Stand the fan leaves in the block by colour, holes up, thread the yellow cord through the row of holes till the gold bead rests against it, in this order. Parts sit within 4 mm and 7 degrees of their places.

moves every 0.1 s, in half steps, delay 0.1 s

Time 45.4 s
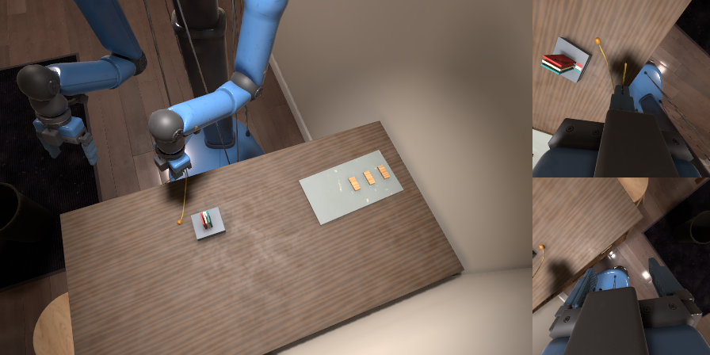C567 R382690341493594468402498518094e406680423 L451700337487598488434501575001e501679404

R571530473496532455460 L576476505489502507500
R581534470501538448460 L581482498492500503500
R583534468505542442463 L583486494492502503500
R581534468512542441500 L583486492492502503500
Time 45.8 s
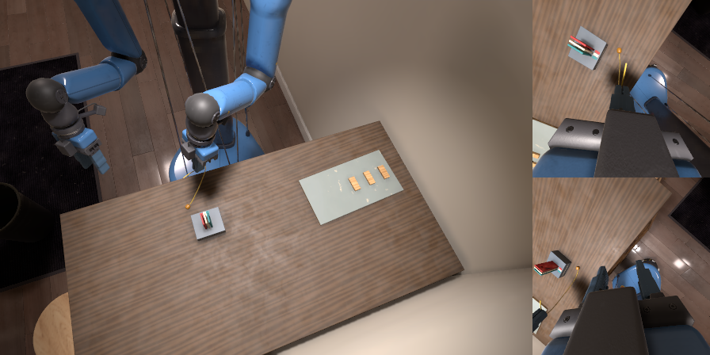C567 R398697335517593467415530542037e406680423 L468695338482596480435503576001e509680412

R581532468517542443500 L581488492494502501500
R579530469521542446500 L572496487496502500500
R575530471525542446500 L560508478500502498500
R569528472527540448500 L543526466508504499500
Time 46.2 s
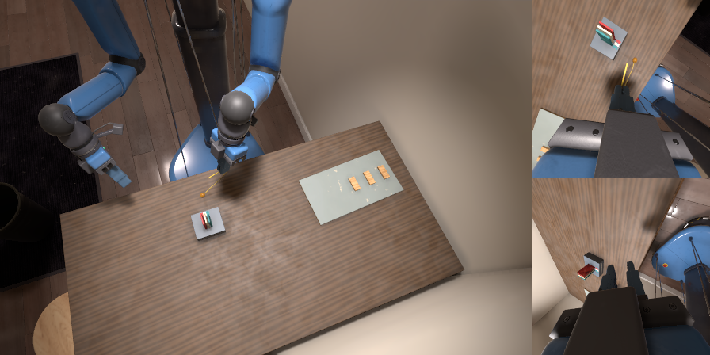C567 R415704328544584469451551571022e405680420 L485693336480595477437505577001e511680414

R567528472531540451500 L526540456512504499500
R567528472535540453500 L515552447508504499500
R567528474539538453500 L507560442504504500500
R567526476541538454500 L503558448500502502500
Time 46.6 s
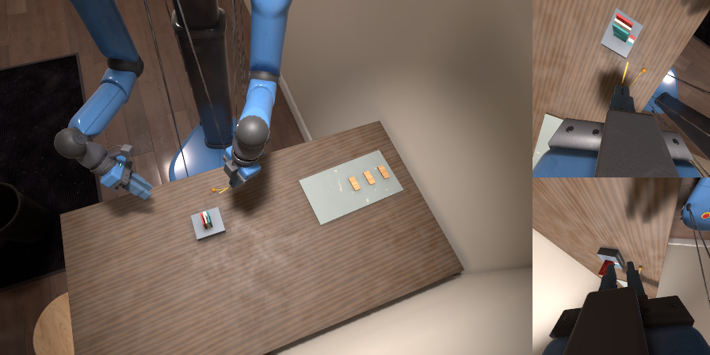C567 R430711322564572472494541591022e404681416 L490703325479597484439500580001e510680406

R563524476542536456500 L502550456496502504500
R556522477540530462500 L499536468
R548520480533526469500 L494524477498500502500
R533516487520516482500 L491516487
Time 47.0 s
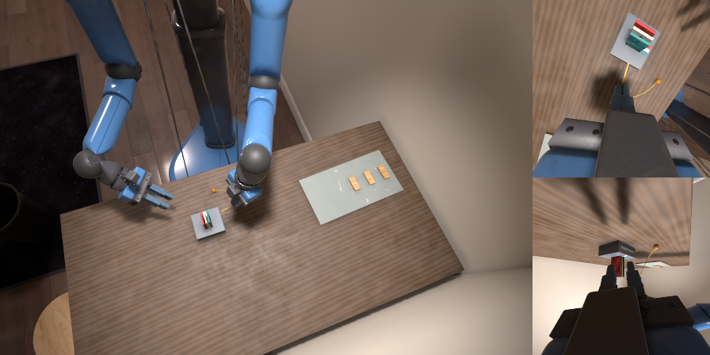C567 R443716317578558475525508596022e404680411 L490713316477596483441500580001e510679402

R523512492509508491500 L490508495
R513508495 L494504499
R506504499 L498502500
L498500500
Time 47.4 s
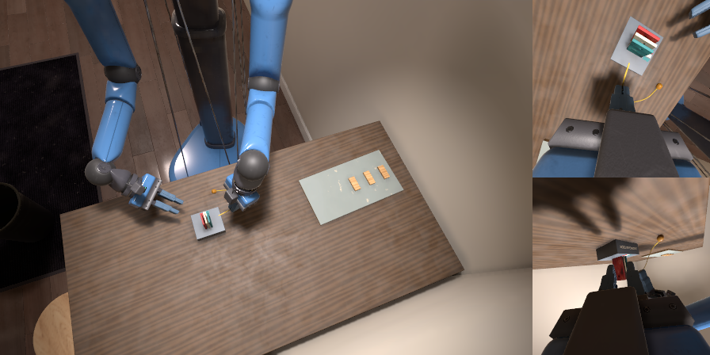C567 R448719316580554474531499595022e404680410 L489715315477596483441500580001e510679402

hold
hold
hold
hold
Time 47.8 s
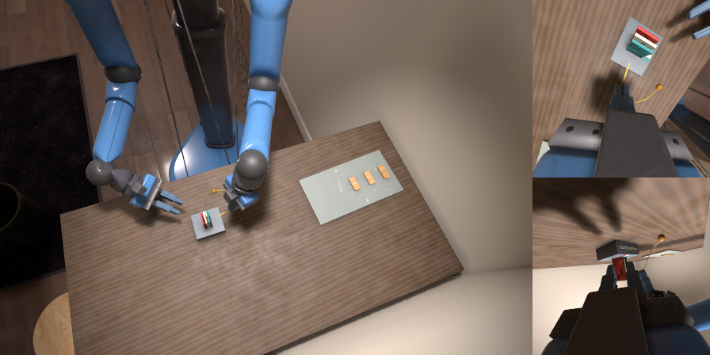C567 R448719316580554474531500595022e404680411 L488715315477596483441500580001e510679402

hold
L502500500500508500500
L502500498500518500500
L500498496500526498500
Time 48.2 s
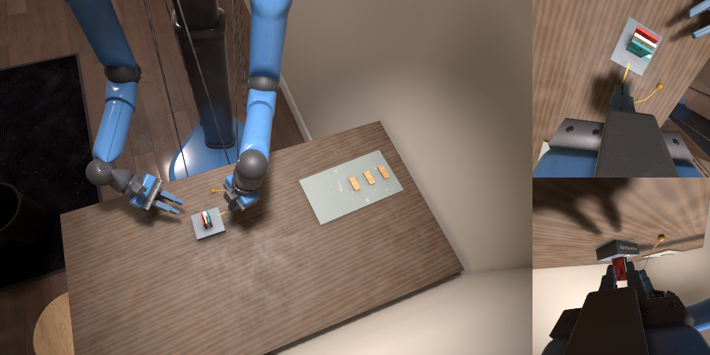C567 R448719316580554474531500595022e404680411 L489715315476596484444500583001e510679401

L501500494500530498500
L500500496500522498500
L500498498502510498500
hold
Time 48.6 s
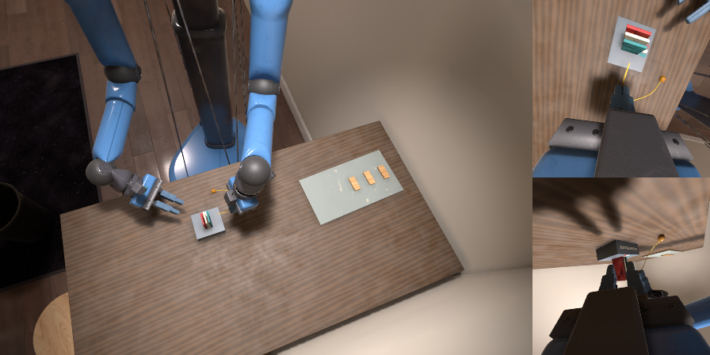C567 R448719315580554474531500595022e404680411 L489715314475596489460500591001e510678398

L500500502
hold
hold
R509498493500490500500 L496502498
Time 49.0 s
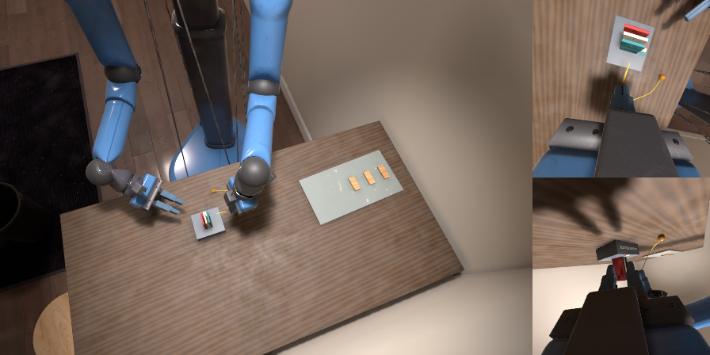C567 R448719316580554474531500595022e404680411 L489715314475596489460500592001e510678398

R517498486500478500500 L490504495
R524498478500466500500 L485506493
R527498472500458500500 L481508492
R529496471500454500500 L483506492
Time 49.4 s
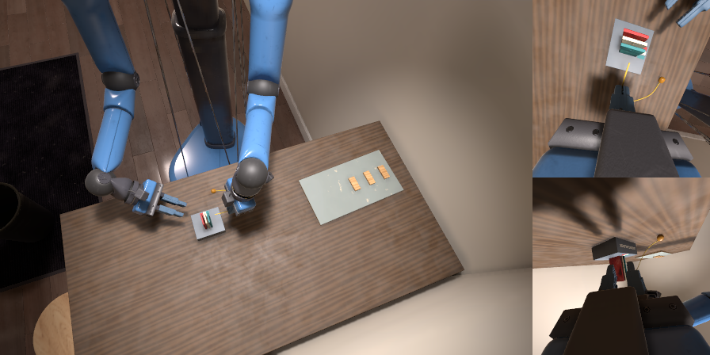C567 R452719312583554490512500599022e404678394 L486716313475596489460500592001e509678397

R529494471500454500500 L485502493
R527494472500456502500 L486500495
R526494476500458502500 L486500497
R522494484500470500500 L486500497
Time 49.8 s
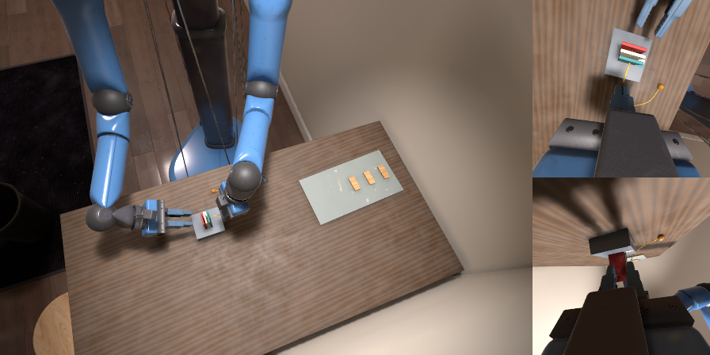C567 R459718305582554519477500597022e407668370 L483717312475596489460500592001e508677395

R517496494500484500500 L486498497
R514500501 L486498497
R512500505 L486498497
R510498505 L486498497
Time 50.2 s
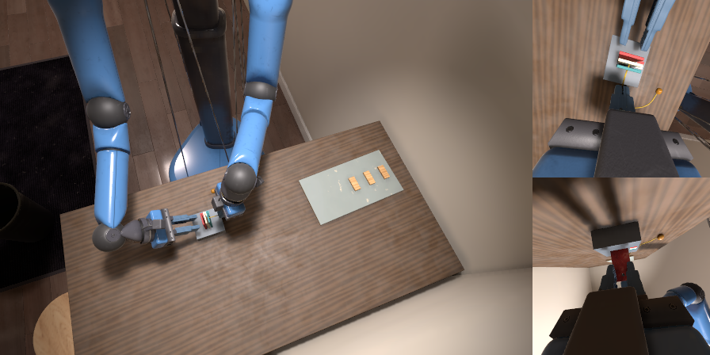C567 R462717304579554528467500594022e409665365 L480717311475596489460500592001e507677394

R508498503 L488498497
L488500495500504500500
L488500495500506498500
L490498497500504498500
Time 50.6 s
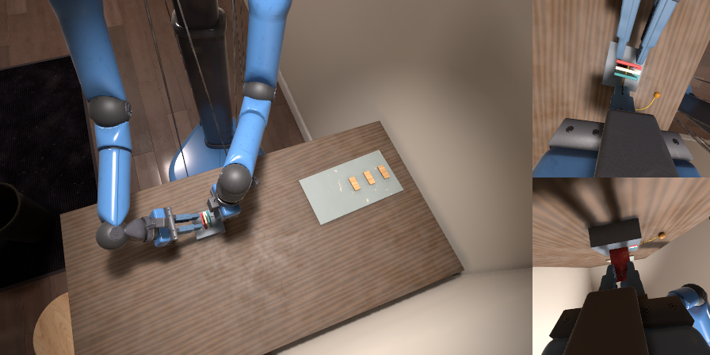C567 R464717305579554528467500594022e409666366 L477717310475596490462500592001e506676392

L492498497
R500500502 L494498499500502500500
hold
hold
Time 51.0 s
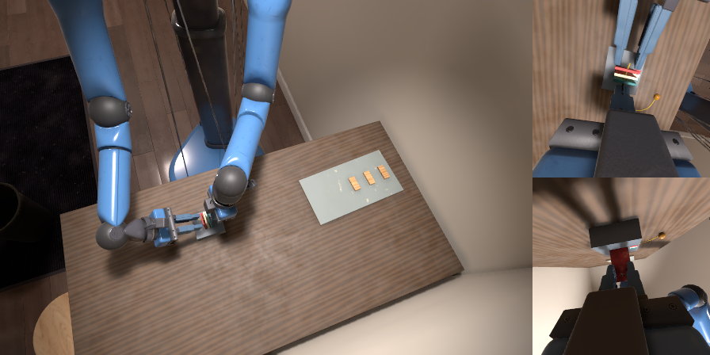C567 R464717305579554528467500594022e409666366 L475717309476597490463500593001e506676391

hold
R500500500500500500478
hold
hold
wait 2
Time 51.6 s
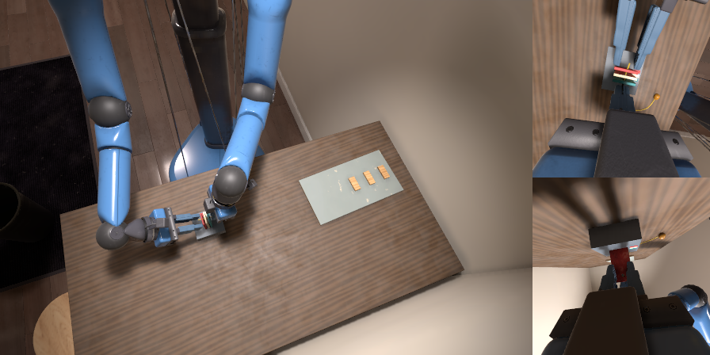C567 R464717305579554528467500594009e409666366 L475717309476597490463500593001e506676391

hold
hold
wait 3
L502500500500500498512
L502498500500502498500
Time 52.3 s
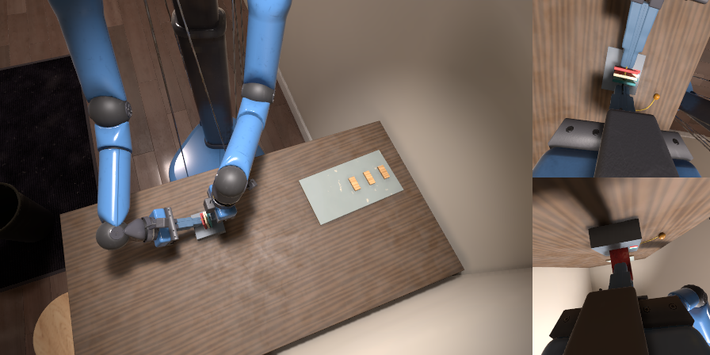C567 R464717305579554528467500594000e409666366 L476717309476597490463500593001e506676391

R498498500 L500498500500504498500
R494500497 L502498500500504498500
R486502495500500502500 L504492502502504498500
R477504492498500504500 L510480503
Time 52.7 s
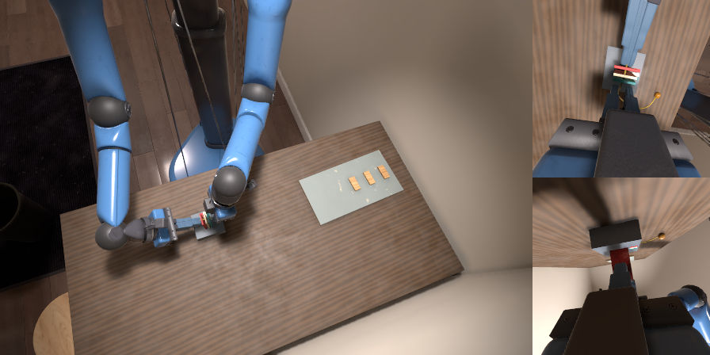C567 R462718304579555528467500594000e409665365 L476716309477597492466500594013e506676391

R469504489498500504500 L518470506500502500537
R461506488497500506500 L527462511
R453510486497500510500 L533456513
R447518483497498514500 L537454516
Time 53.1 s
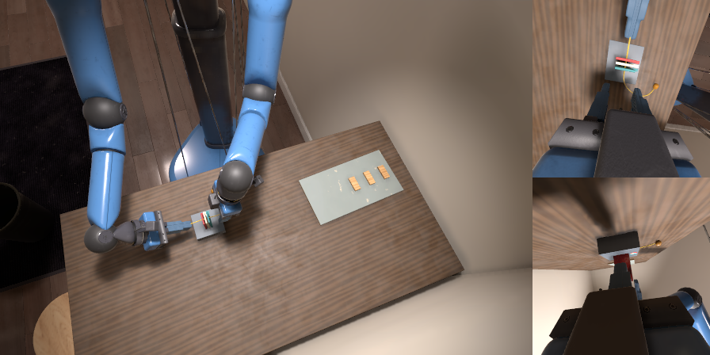C567 R454719301576559526467500594000e406664363 L481708311477597492467500594050e507676391

R440520478494500518500 L541456516498498500500
R436522476492500519500 L541456514492498501500
R434524476492500521500 L535462511490498501500
R432524475492500521500 L523474510492498501500
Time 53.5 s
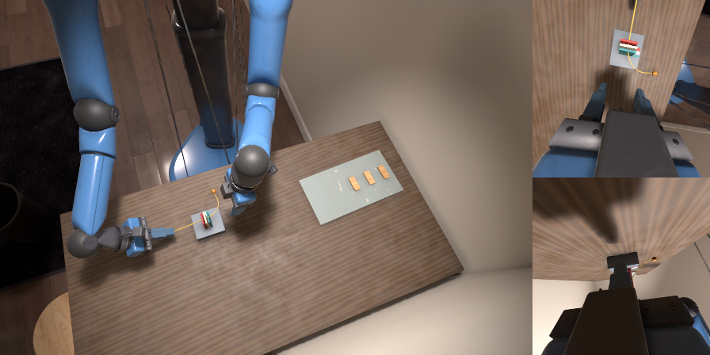C567 R440724296567570524467500594000e402662360 L490698314476596487466505594050e510677394

R432524475492500521500 L512486505
R432526475492500521500 L504494500498500500500
R432524475492500521500
R434524478494500522500
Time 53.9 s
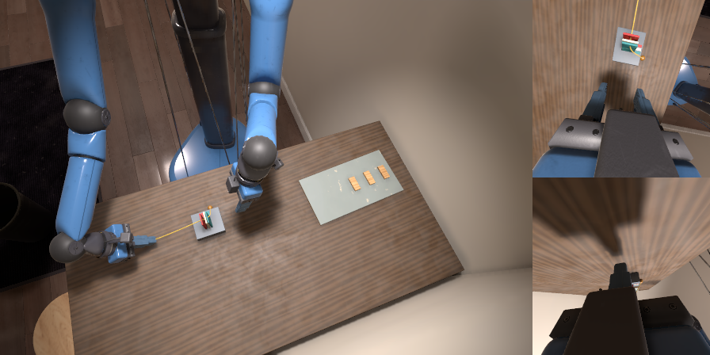C567 R425730291555581519467500594000e399658356 L492696315476596484465507594050e510677395

R442518478494500518500
R454512482495500512500
R463506488497500506500
R473502491
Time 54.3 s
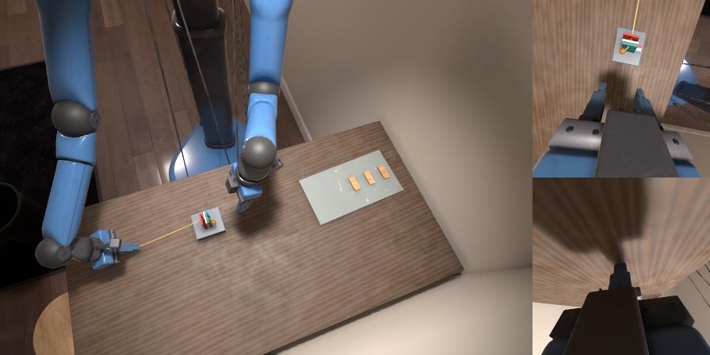C567 R414733287548586517467500594000e395654352 L492697315476596484465507594050e510677395

R483500492500500502500
R488500495
hold
hold
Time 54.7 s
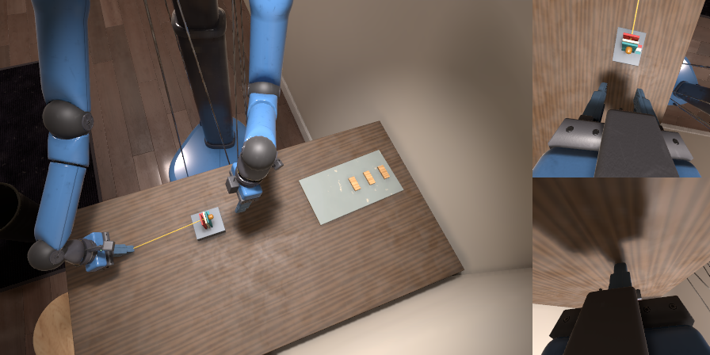C567 R411733286547587517467500594000e394652349 L492697315476596484465507594050e510677395

hold
hold
R498500500
hold
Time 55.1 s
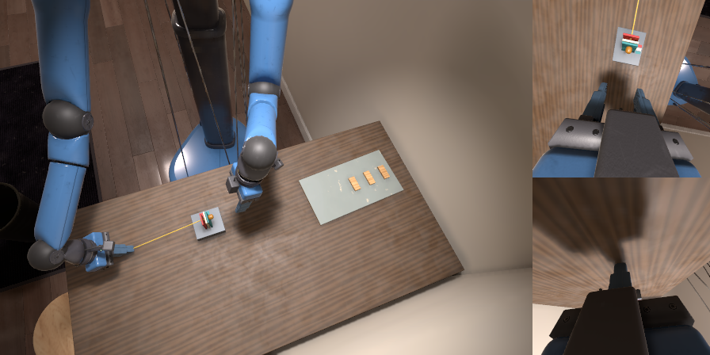C567 R411733286547587517467500594000e394652349 L492696315476596484465507594050e510677395

R502500500
R506500503
R508498505
R510498505500500500524
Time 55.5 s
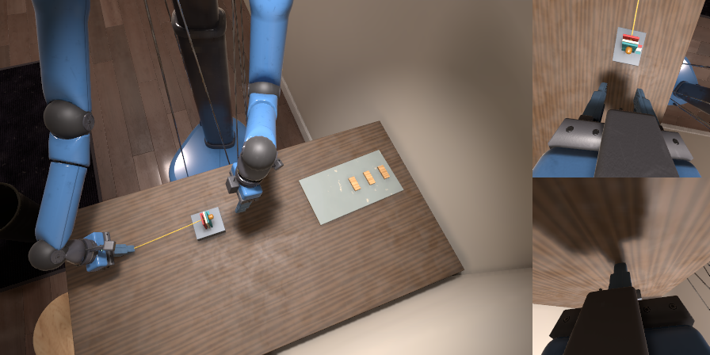C567 R412733287547587517467500594000e395653350 L492697315476596484465507594050e510677395

R508500503
R504500502
hold
R500496500
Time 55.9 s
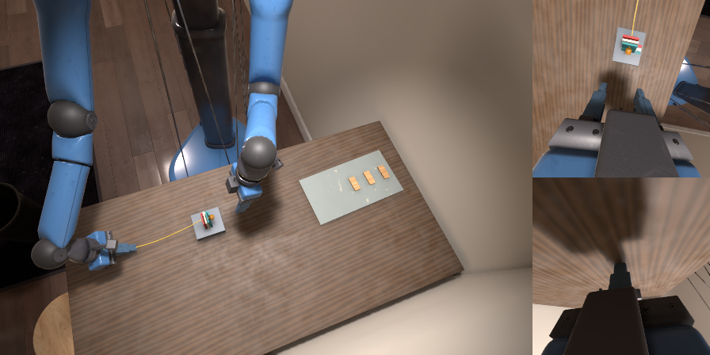C567 R413733287547587517467500594012e395654351 L492697315476596484465507594050e510677395

R498488500
R494476499500500500526
R490462497
R488448497
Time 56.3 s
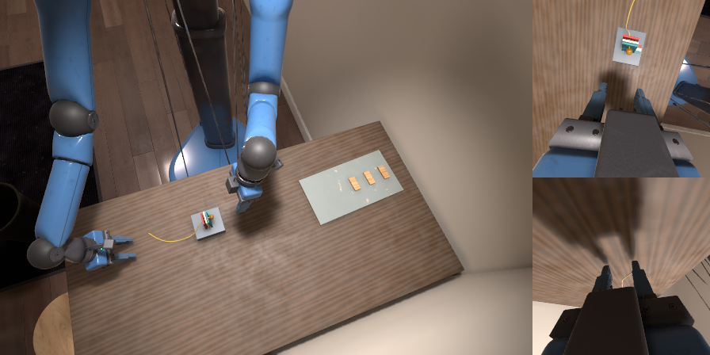C567 R412728286547587517467500594050e395655353 L492697315476596484465507594050e510677395

R486436497
R486430497
R490434497
R492448497
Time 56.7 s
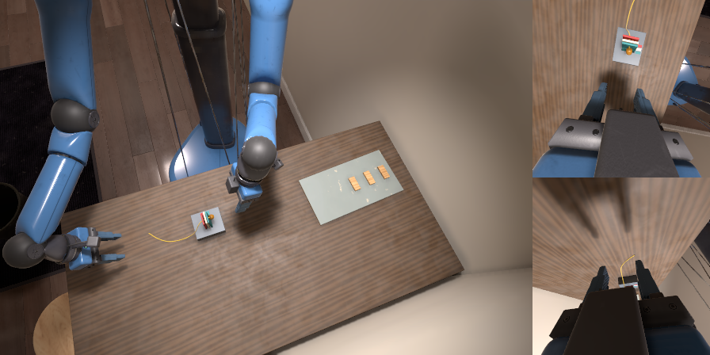C567 R409714286547587516467500594050e394657355 L492697315476596484465507594050e510677395

R496468498
R498486500
R500496500
hold
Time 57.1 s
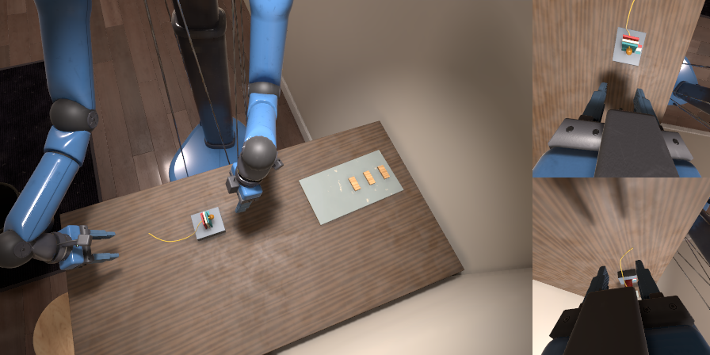C567 R408709285547587517467500594050e394657355 L492697315476596484465507594050e510677395

hold
hold
hold
hold
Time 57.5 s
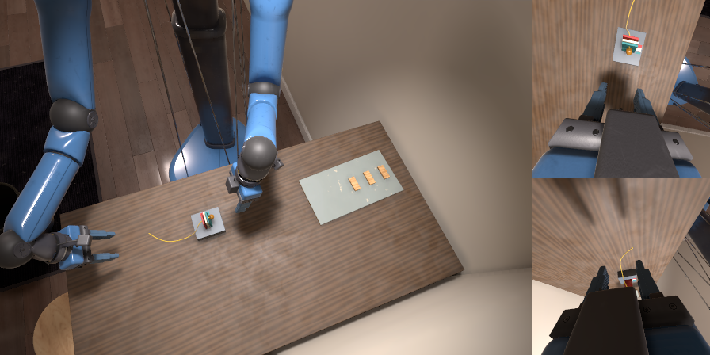C567 R408709285547587517467500594050e394657354 L492697315476596484465507594050e510677395

hold
hold
hold
hold
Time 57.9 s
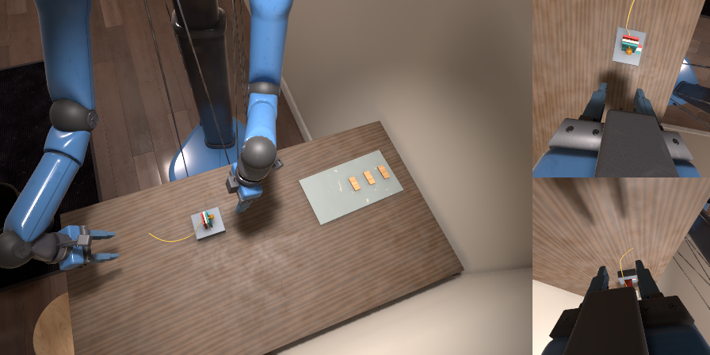C567 R408709285547587517467500594050e394656354 L492697315476596484465507594050e510677395

done
